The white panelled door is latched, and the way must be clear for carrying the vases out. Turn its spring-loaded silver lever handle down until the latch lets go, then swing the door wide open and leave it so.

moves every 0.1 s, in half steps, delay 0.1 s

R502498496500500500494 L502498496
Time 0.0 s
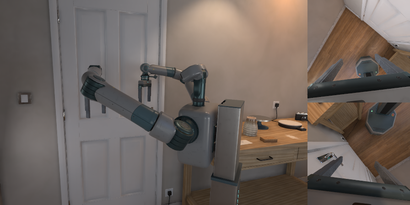C511 R485579664500600500454500411128e568527675 L414582571500600500546500589128e436529489

R501502501503510506500 L505506479
R500508508504526516491 L512518451
R498514515506542524500 L520530419
R498518521504554531490 L529538395
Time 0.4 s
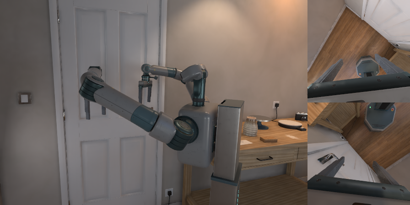C511 R485580665495600502446499416113e570528676 L415585566500600500545500589128e435530486

R498520524503562533500e560524518 L532544381e491522381
R497522527500564535491e559526517 L534546377
R497522530499566534500e555528515 L532548378
R499524531496566534490e552532515 L531548377
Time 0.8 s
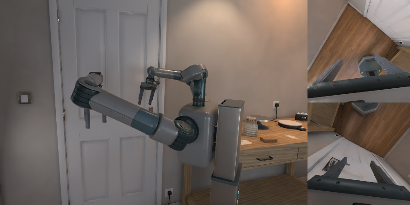C511 R484584670477597509421486441094e581532679 L420592546499600500545500589128e434533465

R500524530492566532500e546534515 L531548377
R500524530489566532490e542534513 L534548377
R500522530487566531500e536530510 L534548377
R501524531486566529490 L532548378
